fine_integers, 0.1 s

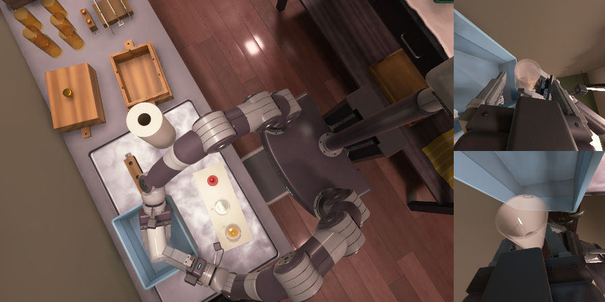R 636 -20 234, 47 74 -48, -88 35 -32, 60. L 617 37 251, 60 -79 -11, -31 -35 88, 94. Base. Camera 358 -48 1123, -8 -13 -99, -86 51 1
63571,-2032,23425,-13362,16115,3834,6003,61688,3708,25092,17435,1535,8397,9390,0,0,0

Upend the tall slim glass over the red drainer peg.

63580,-2052,23452,-13353,16105,3846,5010,62982,2117,24681,17431,1545,8410,9390,-4,4,2
